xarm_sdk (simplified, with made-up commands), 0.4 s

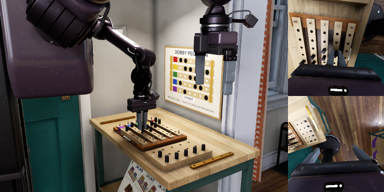R 399 -193 1131, 0 0 -100, 0 -100 0, 110. L 353 251 876, 0 0 -100, -97 -25 0, 12. Base. Camera 69 -727 1252, 28 93 -24, 96 -29 -1
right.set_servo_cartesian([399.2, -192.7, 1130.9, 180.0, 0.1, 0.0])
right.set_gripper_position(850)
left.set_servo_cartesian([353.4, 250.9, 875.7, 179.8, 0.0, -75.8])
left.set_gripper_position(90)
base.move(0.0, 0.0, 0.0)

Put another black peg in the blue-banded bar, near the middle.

right.set_servo_cartesian([399.5, -192.8, 1130.7, 180.0, 0.0, 0.0])
left.set_servo_cartesian([354.4, 251.0, 861.1, 179.9, 0.0, -75.8])
left.set_gripper_position(50)
